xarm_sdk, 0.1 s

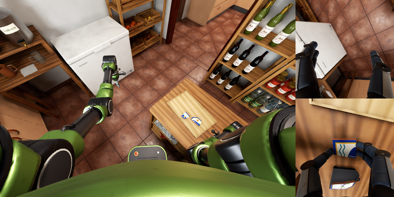R 196 -536 63, 7 -8 -99, 70 -70 10, 53, tips 0 -35 145, 12 34 146, -12 35 146. L 726 220 224, 48 0 -88, -88 0 -48, 126, tips 0 75 145, 12 -74 147, -12 -74 147. Base. Camera 99 -4 997, 47 -2 -88, -5 -100 0
right.set_servo_cartesian([195.6, -536.5, 63.1, 174.1, 0.6, 45.0])
right.set_gripper_position(354)
right.move_thumb(0.0, -35.0, 145.0)
right.move_index(11.5, 34.5, 146.4)
right.move_middle(-11.5, 34.8, 146.5)
left.set_servo_cartesian([726.3, 219.7, 224.4, -151.5, 0.0, -90.1])
left.set_gripper_position(850)
left.move_thumb(0.0, 75.2, 145.4)
left.move_index(11.5, -74.1, 146.5)
left.move_middle(-11.5, -74.1, 146.5)
base.move(0.0, 0.0, 0.0)

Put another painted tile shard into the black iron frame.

right.set_servo_cartesian([134.6, -580.5, 59.4, 178.4, 0.6, 39.5])
right.set_gripper_position(253)
right.move_thumb(0.0, -23.7, 143.0)
right.move_index(11.5, 24.6, 144.6)
right.move_middle(-11.5, 24.8, 144.6)
left.set_servo_cartesian([726.3, 219.5, 224.5, -151.5, 0.0, -90.1])
base.move(-0.1, -0.1, 0.0)
